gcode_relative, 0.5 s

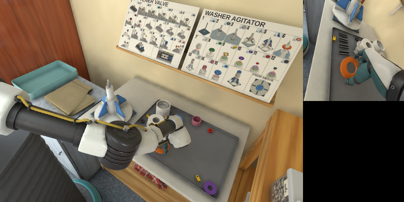R 249 -627 60, 0 0 -100, 87 49 0, 54, tips 15 -1 125, 15 93 126, 6 45 67, -10 41 59, -22 41 53. Base. Camera -237 -586 820, 73 3 -68, 7 -100 3

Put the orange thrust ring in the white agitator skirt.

G91 G1 X15.5 Y-27.3 Z2.7 A-0.2 B0.0 C-16.5 S38.9
